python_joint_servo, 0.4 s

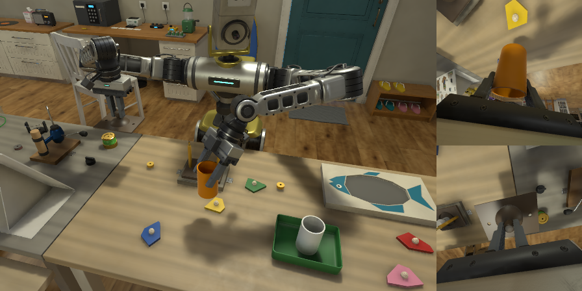R joints 114 70 -85 115 -69 111 -131, 346 -304 215, 0 0 -100, 1 -100 0, 19. L joints 116 33 -109 102 -85 49 26, 515 37 161, 41 -40 -82, 70 72 0, 57. Torso joints 358. Base. Camera 1050 196 659, -79 -18 -58, -23 97 1
right.servo_j([1.994, 1.217, -1.477, 2.011, -1.211, 1.942, -2.282])
right.gripper.move(0.019)
left.servo_j([2.019, 0.579, -1.906, 1.786, -1.486, 0.855, 0.462])
left.gripper.move(0.057)
torso.move(0.358)
base.move(0.000, 0.000, 0.000)

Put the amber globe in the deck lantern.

right.servo_j([1.997, 1.214, -1.475, 2.008, -1.208, 1.947, -2.281])
right.gripper.move(0.000)
left.servo_j([2.146, 0.609, -1.805, 2.024, -1.361, 0.909, 0.463])
left.gripper.move(0.052)
torso.move(0.356)
